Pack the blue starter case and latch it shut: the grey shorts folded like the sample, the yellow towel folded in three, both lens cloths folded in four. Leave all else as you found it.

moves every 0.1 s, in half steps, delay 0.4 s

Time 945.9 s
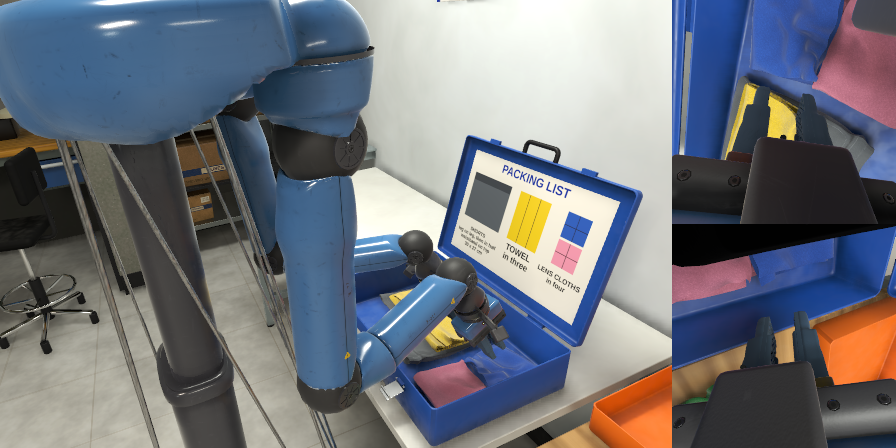C525 R571667445543589514578455544016e485623383 L563664475551586506424548456026e454623486

R466498472507502490500 L512440536512498488500
R465498471506502492496 L515440540512500488500
R465498469508502492500 L519442541512500488500
R464496469507502490500 L522444545514498489500
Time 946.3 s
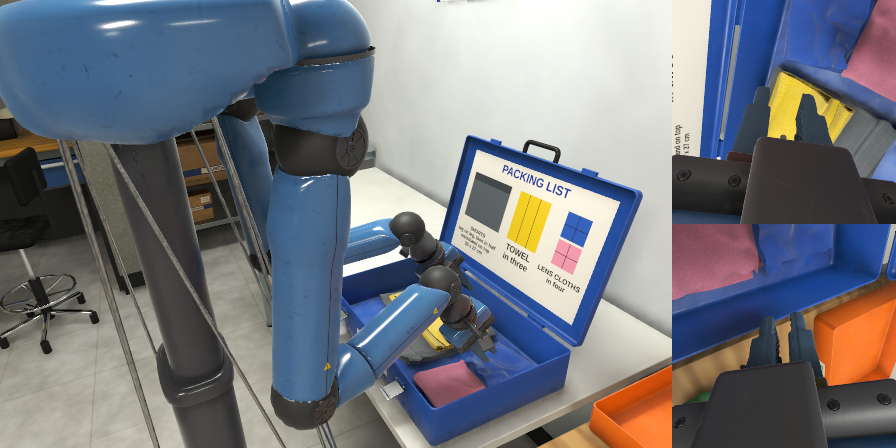C525 R565665440549585519575447540014e475621374 L564650480559580513429559460026e453623487

R460498467507502490500 L525444548514498489500
R459498464509502491500 L526444551512500488500
R455498463509502491500 L528446554512500488500
R455498463507502490491 L529450557512498488500
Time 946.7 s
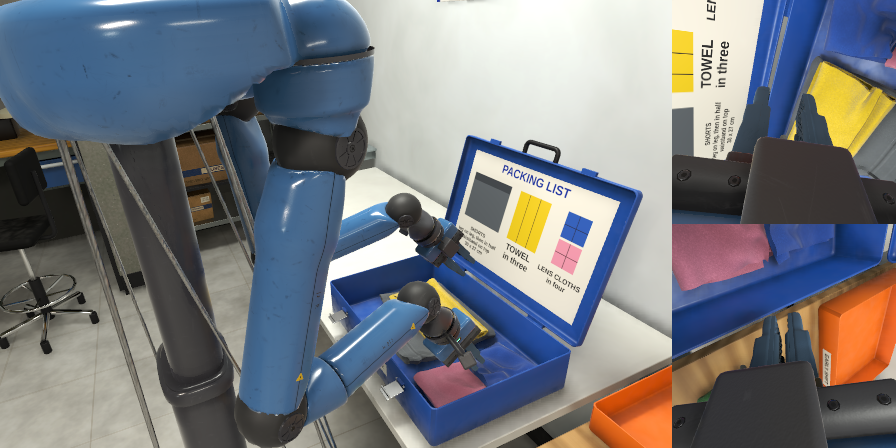C525 R557665433555580522572441536009e465616364 L567637489566573520435568466026e455623487

R458498466506502492500 L528454554511498490500
R465498471505502493500 L525462546509500491500
R475498478504500495500 L519474532506500492500
R484500486 L511486520504500495500
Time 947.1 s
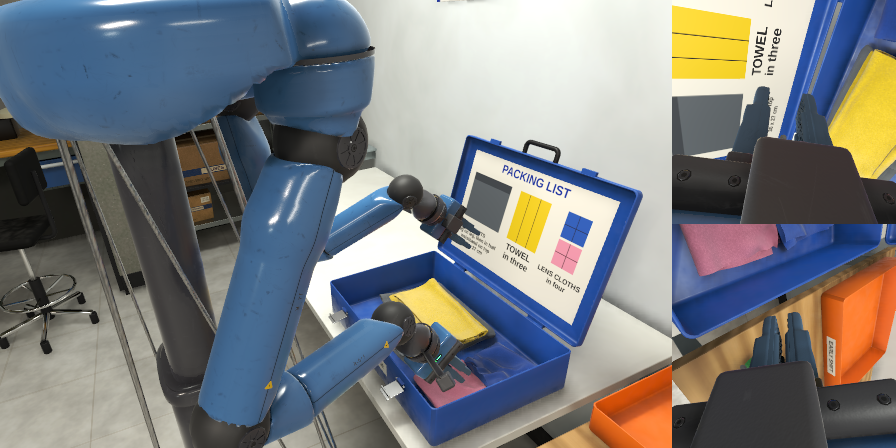C525 R549664426561575526568434532009e457609355 L572627500571565526441576472026e459623487

R492500492501500498500 L504492511
hold
R500500500
hold
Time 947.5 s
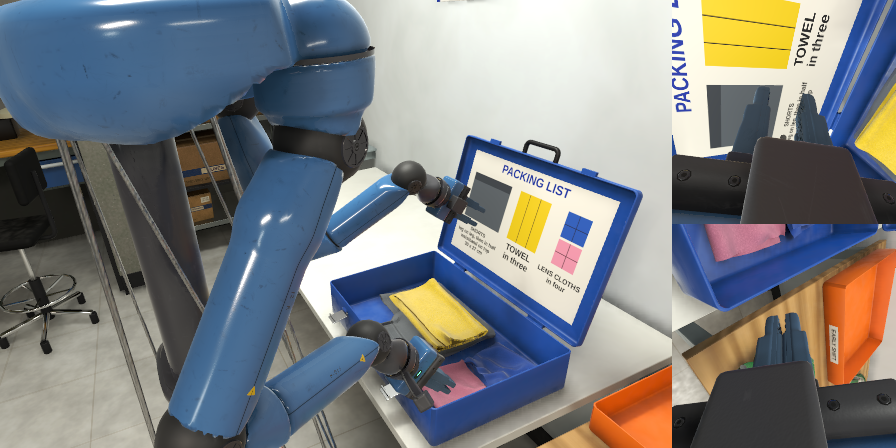C525 R541664419565571528565429528000e454600343 L578618510575558531447582477026e463622489

hold
hold
L500500500 B498502499
B491507498
B482515497
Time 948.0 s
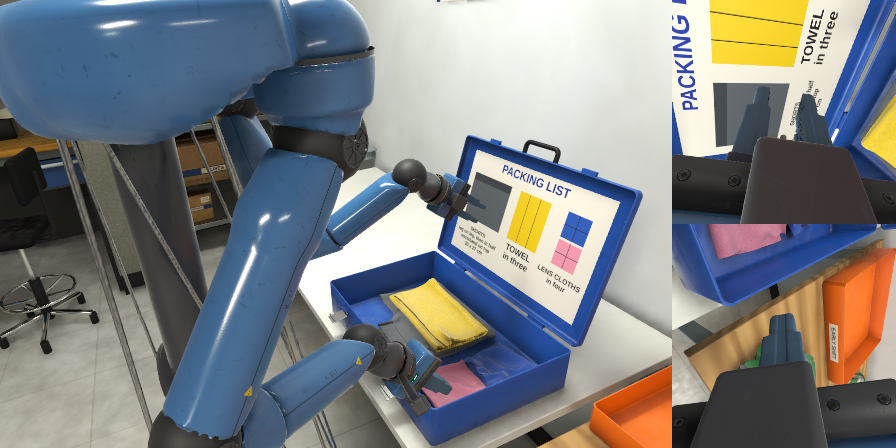C525 R540664418565570528565429528000e454600342 L578618511576557531447582477026e464622489

B474521496
L485494504501500498500 B468526494
L488494503 B466528493
B467527494
B472523495
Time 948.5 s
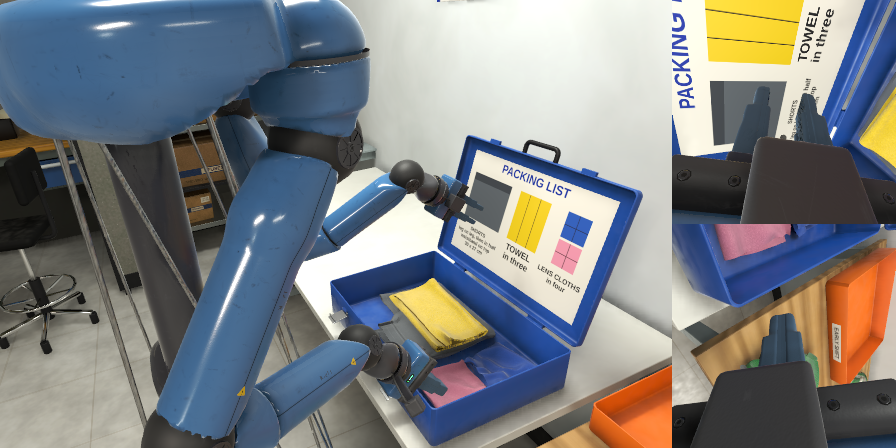C525 R535665419565571528565429527000e444600344 L574618511575558531446581478026e455622491

B479517496
B488510497
hold
hold
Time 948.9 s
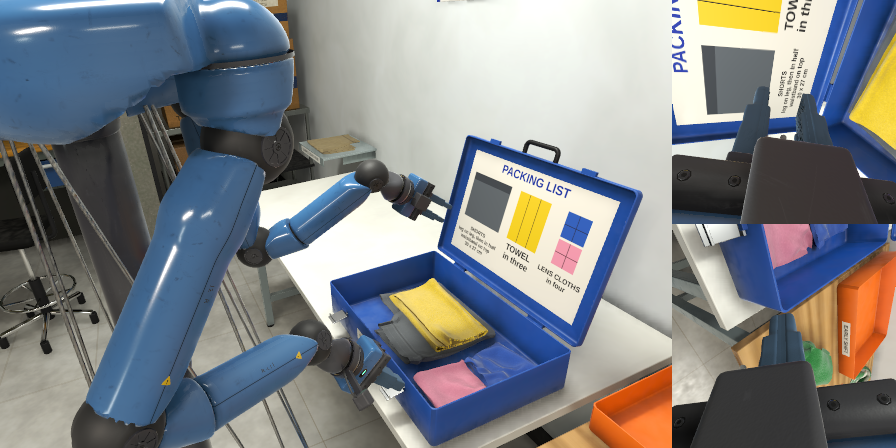C525 R514664423566570526565429526000e424600349 L554617515577557530447582479026e439622495

hold
hold
hold
hold
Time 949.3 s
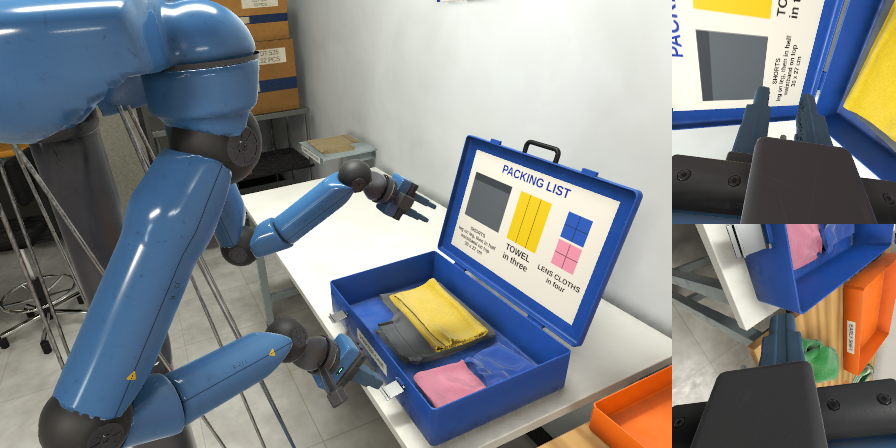C525 R509664424566570526565429526000e420600350 L550617515577557529447582479026e435622497

hold
hold
hold
hold
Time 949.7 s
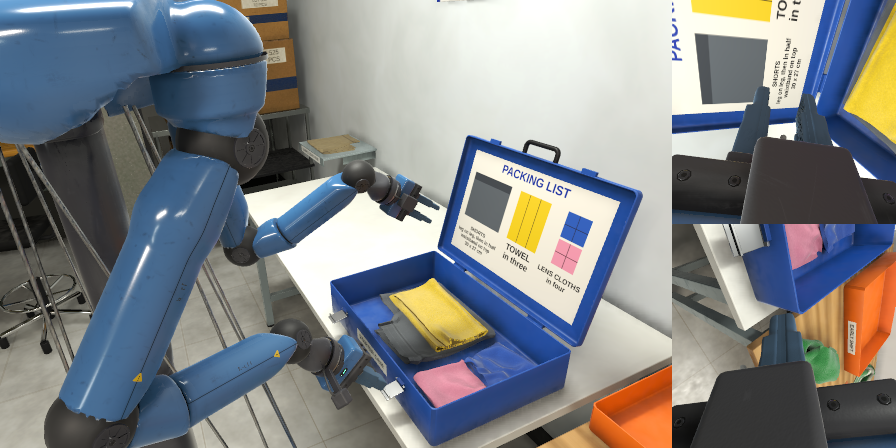C525 R509664424566570526565429526000e420600350 L551618515577557529447582479026e435622496

L504492500
L510480502
L521464502
L533450505500498500500
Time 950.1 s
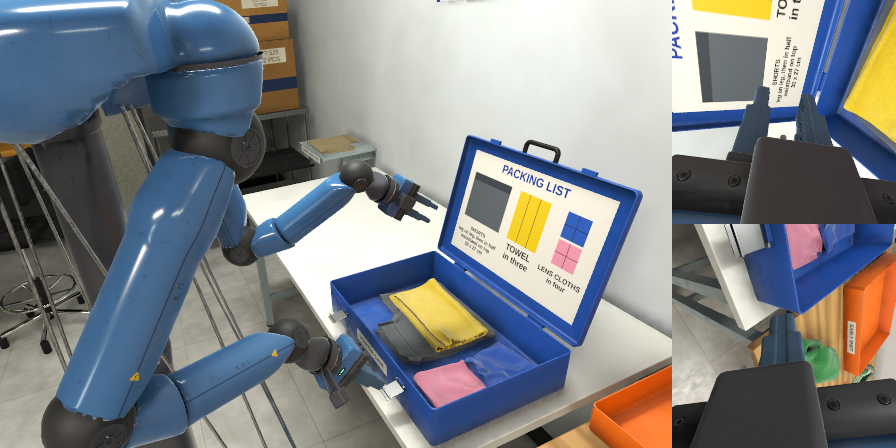C525 R509664424566570526565429526000e420600350 L551618515577557529447582479026e435622496

L545440505
L553438507
L555438507
L555440509501498498503
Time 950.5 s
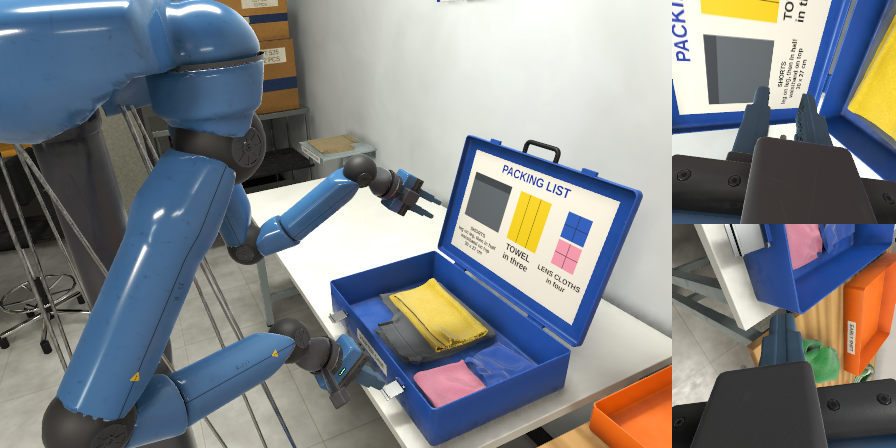C525 R509664424566570526565429526000e420600350 L554612515577557529447582479026e443620497

L556444512
L558450512
L559456513500498500500
L562462512
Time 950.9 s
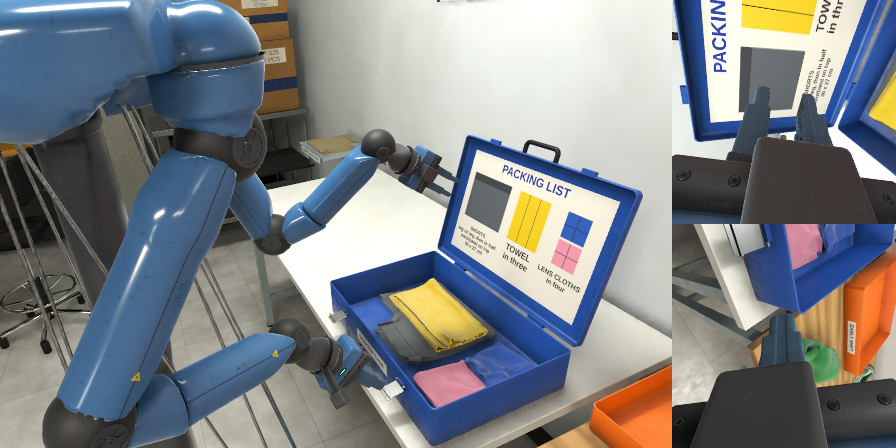C525 R509664424566570526565429526000e420600350 L564600517576557530447582479026e456616497

L564468513501498498500
L563472515
L564478517
L566482518
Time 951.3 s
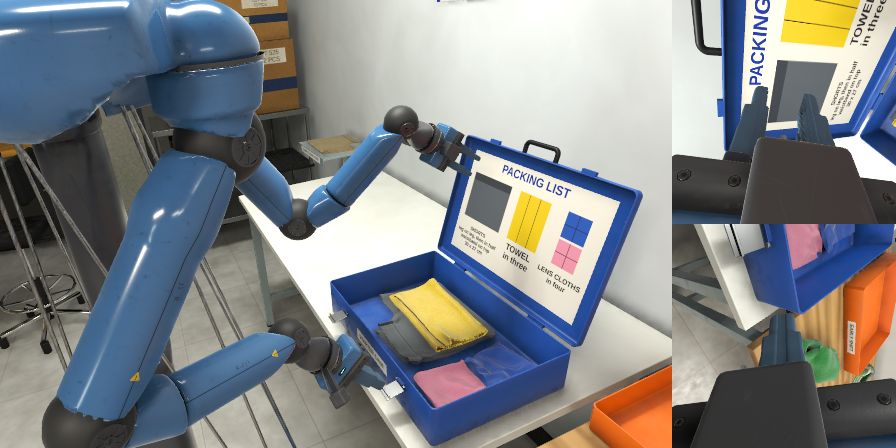C525 R509664424566570526565429526000e420600350 L577589520576557531448582478029e471607499

L569484517
L570486518500500500503
L566490518
L558494517
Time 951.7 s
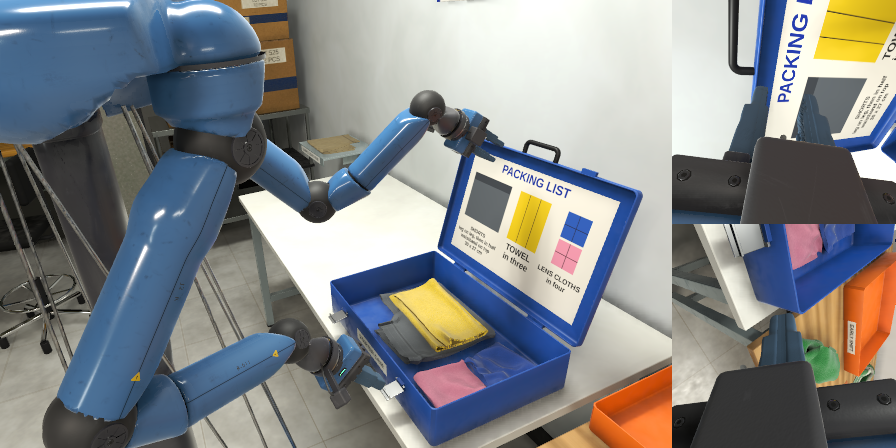C525 R509664424566570526565429526000e420600350 L594582524576556532448583478029e485595501

L540498512
L523498507
L509498504
hold
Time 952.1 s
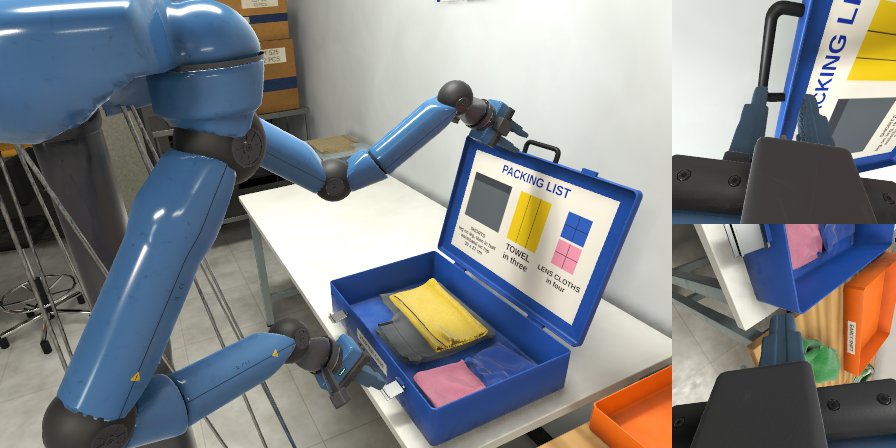C525 R509664424566570526565429526000e420600350 L609580528576557532448582478031e494583503

hold
hold
L504502500501500498497
L507506503501500498496
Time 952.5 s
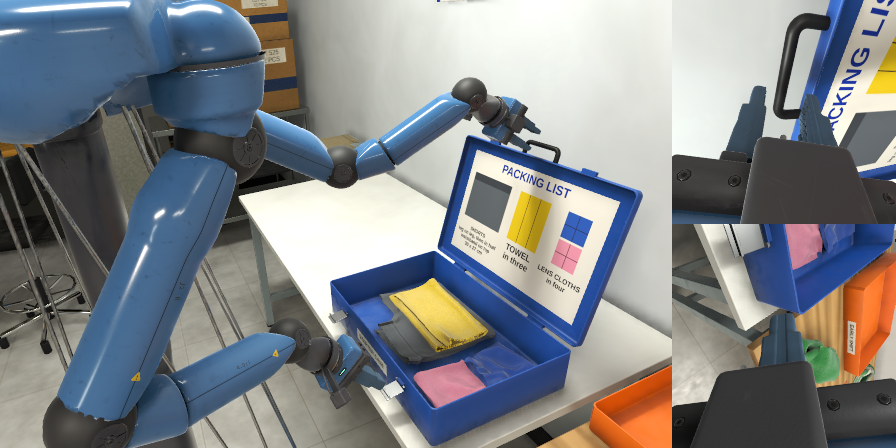C525 R509664424566570526565429526000e420600350 L613579530576556532448583478032e496580504

L513510505
L518512509
L521514511500500500496
L526518511
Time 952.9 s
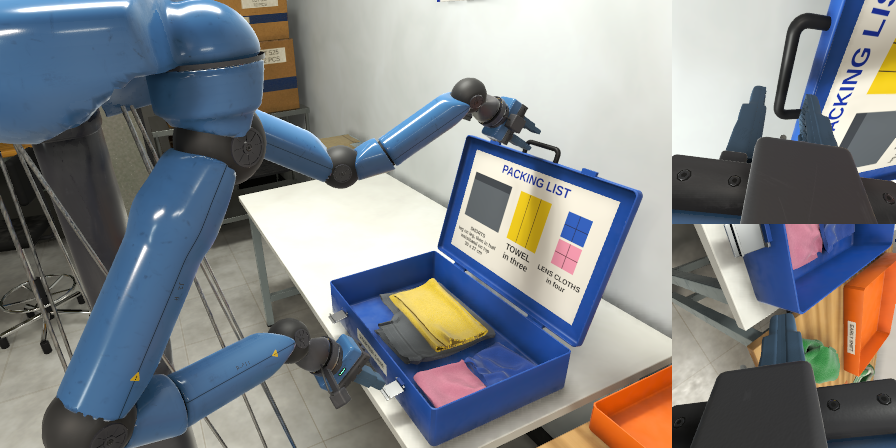C525 R509664424566570526565429526000e420600350 L614580530576556532449583478032e496580504

L526516511500500500497
L520514508
L513510505
L507506503
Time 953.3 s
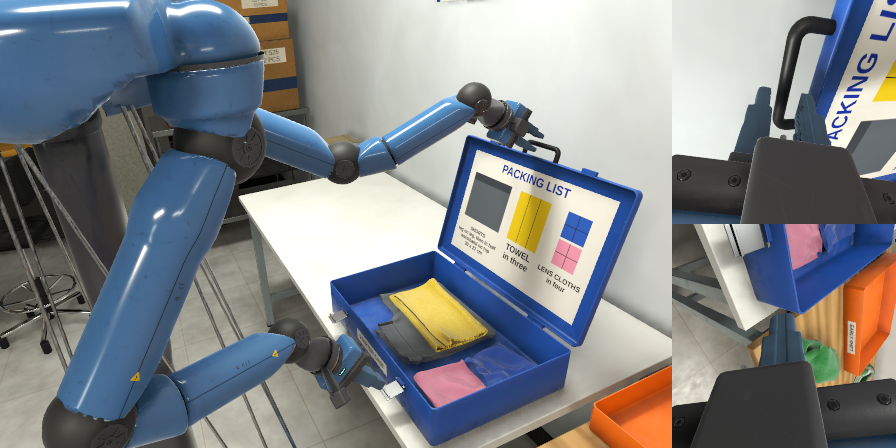C525 R509664424566570526565429526000e420600350 L617583531576556532449583478024e498577505

hold
hold
L500498500500500500496
L500500500
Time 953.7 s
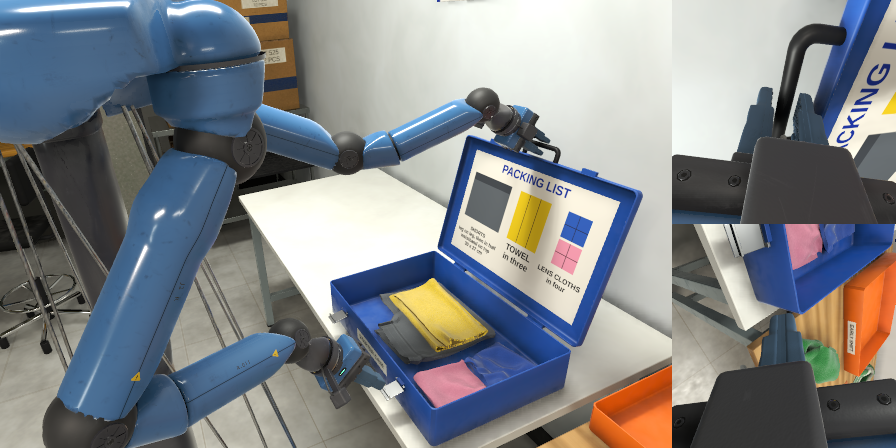C525 R509664424566570526565429526000e420600350 L622586533576556532449583478021e500572506

L500500500500500500496
L500500500500500500496
hold
L498498499
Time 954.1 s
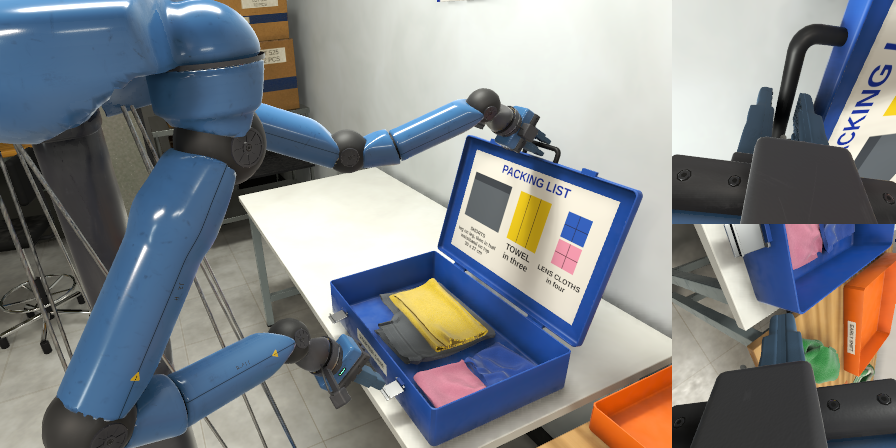C525 R509664424566570526565429526000e420600350 L623586534576556532449583478021e500572506

hold
L500500500500500500496
L500500500
hold
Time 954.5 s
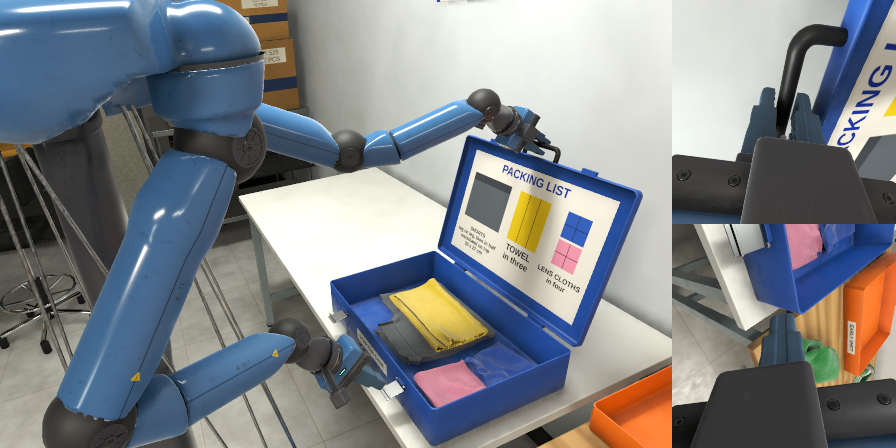C525 R509664424566570526565429526000e420600350 L623586534576556533449583478013e500572506

L500500500498500499500
L500500500498500499497
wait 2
L494498498
L487496495
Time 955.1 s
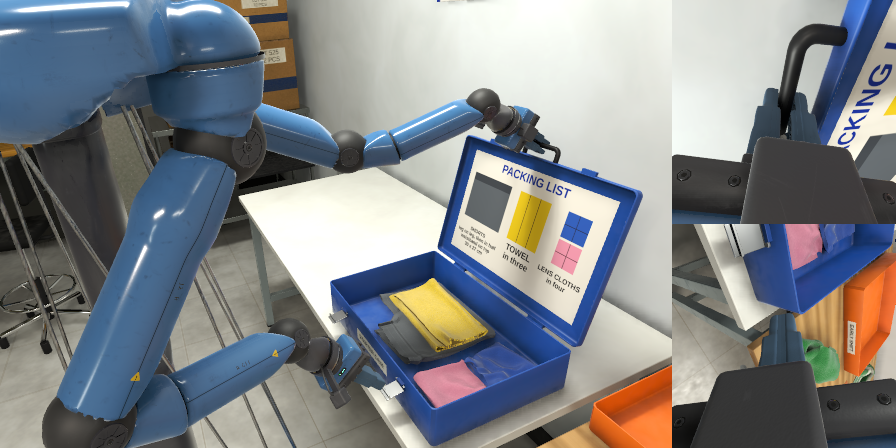C525 R509664424566570526565429526000e420600350 L623586534576556532448583479012e500572506

L474494489
L463490485
L452490480496500500500
L448490479495500502500
L446494478
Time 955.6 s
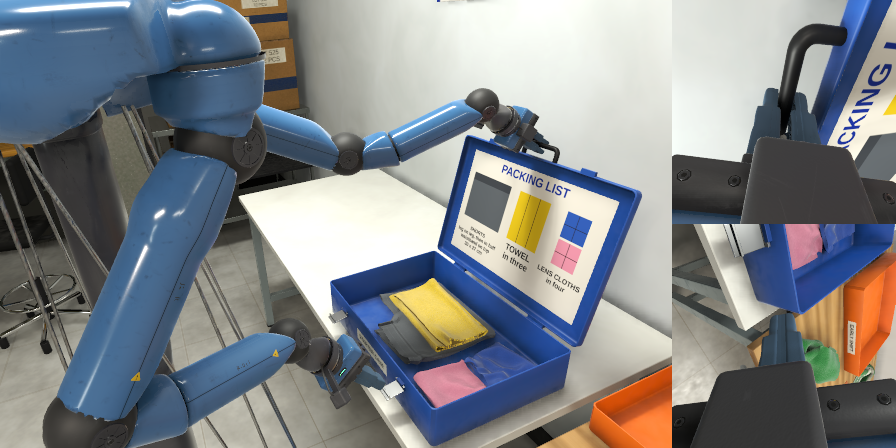C525 R509664424566570526565429526000e420600350 L622586533577556532449583479012e500573505

L448496479
L448498479
L445500480497498503500
L445504480
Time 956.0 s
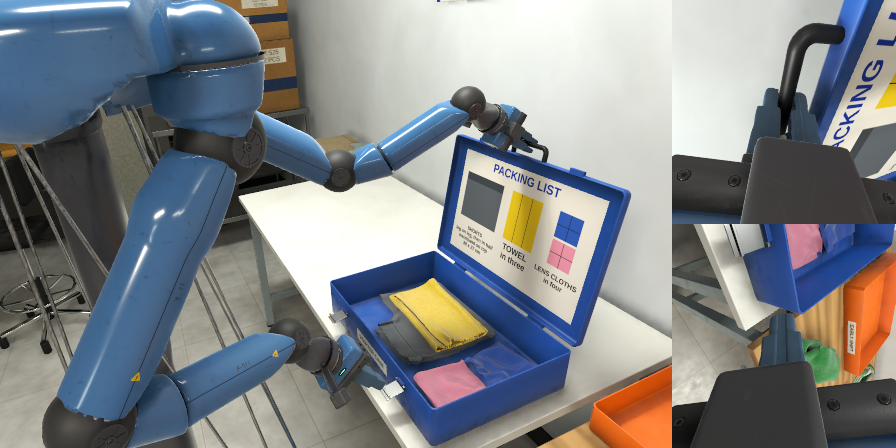C525 R509664424566570526565429526000e420600350 L611583528576556532448583479012e493585503

L448506479495500502500
L448508479
L447510481
L447512481497500503500
